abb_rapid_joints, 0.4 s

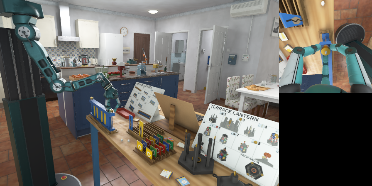R joints -47 18 91 -7 -69 -169, 405 334 174, 0 0 -100, -80 -60 0, 29, tips 0 -23 152, 20 11 152, -20 11 152. Torso joints 837. Base. Camera 1208 -458 589, -56 79 -25, 81 58 2
MoveAbsJ [-47.3,17.5,90.8,-7.2,-68.8,-169.1], vmax, fine, tool0;
g_MoveTo 29.3;
Set_thumb [0.0,-23.4,152.2];
Set_index [19.8,11.4,152.2];
Set_middle [-19.6,11.3,152.3];
Set_torso [836.7];
Set_base [0.0,0.0,0.0];

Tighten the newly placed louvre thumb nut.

MoveAbsJ [-47.3,17.5,90.9,-7.2,-68.9,-169.1], vmax, fine, tool0;
g_MoveTo 21.6;
Set_thumb [0.0,-19.6,152.2];
Set_index [17.0,10.0,152.2];
Set_middle [-15.7,9.4,152.3];
